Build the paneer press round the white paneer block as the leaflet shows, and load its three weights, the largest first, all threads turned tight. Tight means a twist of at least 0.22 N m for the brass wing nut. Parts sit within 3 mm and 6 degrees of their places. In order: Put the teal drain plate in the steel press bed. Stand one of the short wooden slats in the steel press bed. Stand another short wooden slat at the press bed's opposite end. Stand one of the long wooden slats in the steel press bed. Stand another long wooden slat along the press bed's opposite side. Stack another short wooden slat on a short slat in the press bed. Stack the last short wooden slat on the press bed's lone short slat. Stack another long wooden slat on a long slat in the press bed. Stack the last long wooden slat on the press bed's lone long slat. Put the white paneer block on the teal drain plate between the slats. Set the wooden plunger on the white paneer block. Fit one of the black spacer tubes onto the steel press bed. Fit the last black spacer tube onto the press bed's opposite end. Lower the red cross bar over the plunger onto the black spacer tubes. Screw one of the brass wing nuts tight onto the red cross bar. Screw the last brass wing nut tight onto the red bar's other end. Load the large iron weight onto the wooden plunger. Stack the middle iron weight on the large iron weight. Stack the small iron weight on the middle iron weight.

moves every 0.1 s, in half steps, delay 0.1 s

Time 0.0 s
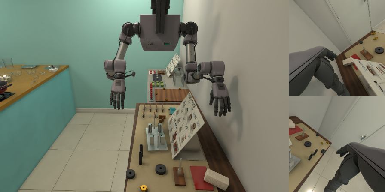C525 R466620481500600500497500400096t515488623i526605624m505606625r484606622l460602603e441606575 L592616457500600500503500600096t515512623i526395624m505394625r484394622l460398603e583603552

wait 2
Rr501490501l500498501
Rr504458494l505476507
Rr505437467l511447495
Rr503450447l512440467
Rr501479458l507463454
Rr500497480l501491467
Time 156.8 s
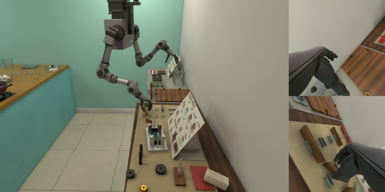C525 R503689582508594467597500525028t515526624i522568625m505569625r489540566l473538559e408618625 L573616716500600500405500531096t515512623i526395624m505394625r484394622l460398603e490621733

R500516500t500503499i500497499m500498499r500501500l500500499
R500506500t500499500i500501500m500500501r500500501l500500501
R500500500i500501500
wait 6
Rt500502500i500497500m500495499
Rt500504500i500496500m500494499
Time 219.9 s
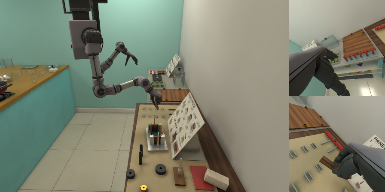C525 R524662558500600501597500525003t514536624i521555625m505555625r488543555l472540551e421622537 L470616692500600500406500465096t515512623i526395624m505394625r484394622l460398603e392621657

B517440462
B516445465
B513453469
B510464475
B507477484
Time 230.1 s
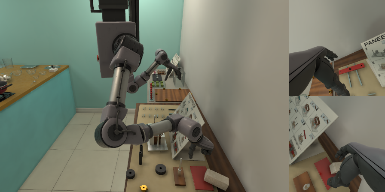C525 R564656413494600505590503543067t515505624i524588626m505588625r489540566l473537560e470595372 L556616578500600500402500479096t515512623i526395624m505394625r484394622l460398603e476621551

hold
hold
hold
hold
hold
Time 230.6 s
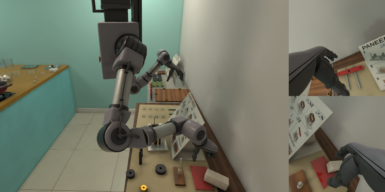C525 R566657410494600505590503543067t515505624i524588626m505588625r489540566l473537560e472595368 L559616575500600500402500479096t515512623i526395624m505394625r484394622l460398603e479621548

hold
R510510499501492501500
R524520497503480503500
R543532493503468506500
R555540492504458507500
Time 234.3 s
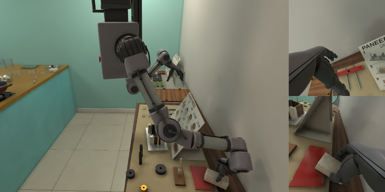C525 R590684408476597502539508592043t515519624i523577625m505577625r489540562l473537557e521608398 L559616575500600500402500479096t515512623i526395624m505394625r484394622l460398603e479621548

R501470499r500501497l500500498
R500484500
Rr500501497l500501498
hold
hold
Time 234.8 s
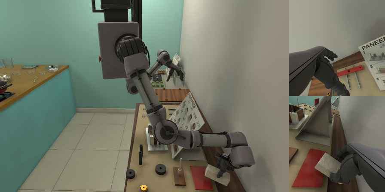C525 R590678408477597502539508592042t515519624i523576625m505575625r488541558l473538554e518608394 L559616575500600500402500479096t515512623i526395624m505394625r484394622l460398603e479621548

R493486507500506500500r500501499l500501498
R480472513500512497500
R464454523499520496500
R452440531500526494500
R445428538500532492500
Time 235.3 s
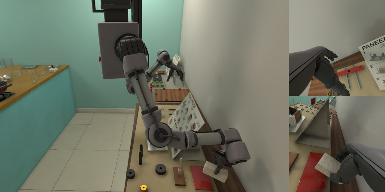C525 R585671411479598503549507587042t515519624i523575625m505575625r488542556l472539551e504608386 L559616575500600500402500479096t515512623i526395624m505394625r484394622l460398603e479621548

R441426539499534493500
R441424542499534493500
R442424543499532493500
R443428542499530493500
R451436538500528494500
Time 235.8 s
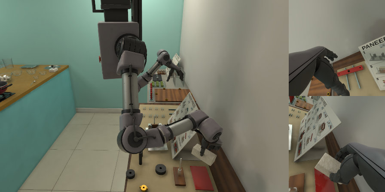C525 R572654421487599506571505570042t515519624i523575625m505575625r488542556l472539551e485603375 L559616575500600500402500479096t515512623i526395624m505394625r484394622l460398603e479620548

R464450528502522496500
R475464518500516497500
R487480509
hold
hold
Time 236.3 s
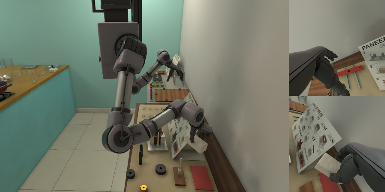C525 R563643427492599507582502557042t515519624i523575625m505575625r488542556l472539551e474601374 L559616575500600500402500479096t515512623i526395624m505394625r484394622l460398603e479621548

R501500499t502514497r500501500l500501500
hold
hold
B499503499
B498510496
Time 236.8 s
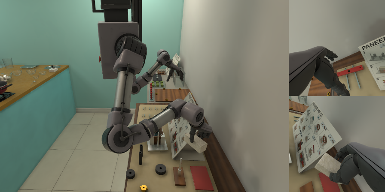C525 R563643427492599507582502557041t515519624i523576625m505575625r488543556l472540551e474601374 L559616575500600500402500479096t515512623i526395624m505394625r484394622l460398603e479621548

B496521491
B493532485
B491542481
B490549478
B489556475
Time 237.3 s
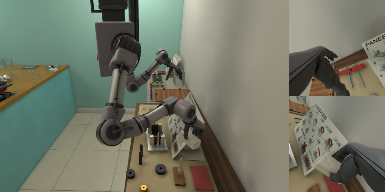C525 R554643436492599508585503553041t515519624i523576625m505575625r488543556l472540551e461601390 L557616584500600500401500483096t515512623i526395624m505394625r484394622l460398603e475621563

B488564471
B487566470
B487567469
B487569468
B487567470
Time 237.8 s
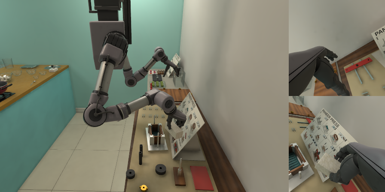C525 R536643458493599508590502544041t515519624i523576625m505575625r488543556l472540551e438601423 L554616605500600500400500494096t515512623i526395624m505394625r484394622l460398603e471621594

B488562472
B489556474
B490550477
B491542481
B493532485
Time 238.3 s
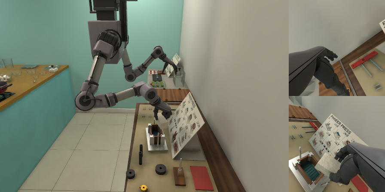C525 R522643481494599509594502535041t515519624i523576625m505575625r488543556l472540551e422601453 L554616625500600500400500503096t515512623i526395624m505394625r484394622l460398603e470621620

B496520491
B498509496
hold
hold
hold
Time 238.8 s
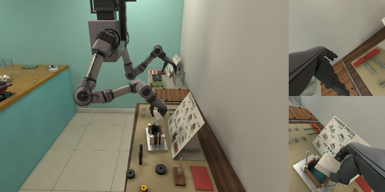C525 R519643486494599509594503533041t515519624i523576625m505575625r488543556l472540551e419601459 L554616629500600500400500506096t515512623i526395624m505394625r484394622l460398603e470621625

hold
hold
hold
R500512508499506499500
R499530517497514497500
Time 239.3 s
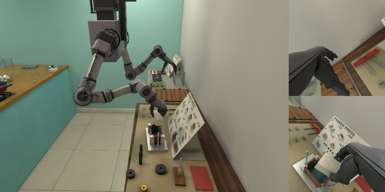C525 R519643486494599509594502533041t515519624i523576625m505575625r488543556l472540551e419601458 L554616629500600500400500506096t515512623i526395624m505394625r484394622l460398603e470621625

R496550531496522496500
R495564535494528497500
R494570538494528497500t500513498
R495570535493526498500
R495554521493516498500
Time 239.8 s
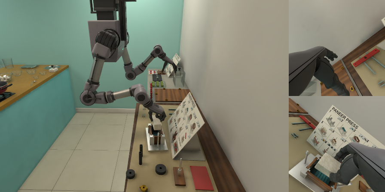C525 R518660495499600506600500509041t515519624i523575625m505575625r488543556l472540551e415617501 L554616630500600500400500506096t515512623i526395624m505394625r484394622l460398603e470621625

R498538507
R500520500
R501506499500500500500
hold
hold
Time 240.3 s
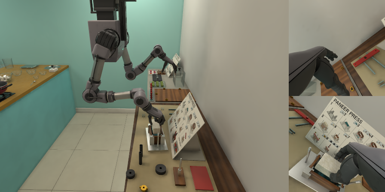C525 R517665496500600504600500507042t514519624i523575625m505575625r488543556l472540551e415617506 L554616629500600500400500506096t515512623i526395624m505394625r484394622l460398603e470621625

hold
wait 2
R500498497
hold
hold
Rt502514498i500494499
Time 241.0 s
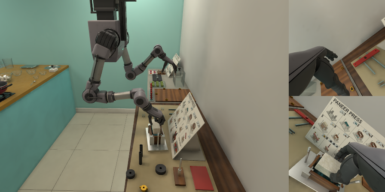C525 R517665495500600504600500507042t514519624i523575625m505575625r488543556l472540551e415617505 L554616629500600500400500506096t515512623i526395624m505394625r484394622l460398603e470621625

hold
R503502500
R507506502499500501500
R508508503
R506508500499500501500
